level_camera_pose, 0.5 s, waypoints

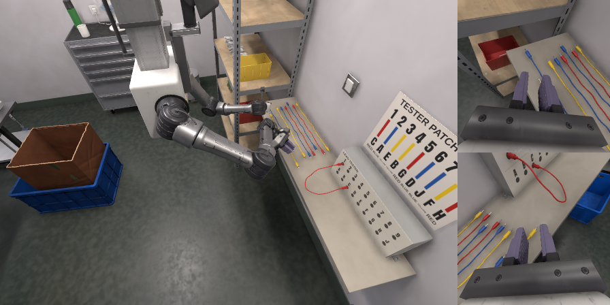R 301 879 741, 73 47 -49, -55 0 -83, 23. L 209 880 1122, 33 47 81, 92 0 -38, 21. Base. Camera 1004, -2 77 64, 100 3 0
R575720435573547451445500417023 L552720530533547581592500462021 B500500500

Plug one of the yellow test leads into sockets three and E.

R589738433544547423413500451023 L566738534501547588600500499021
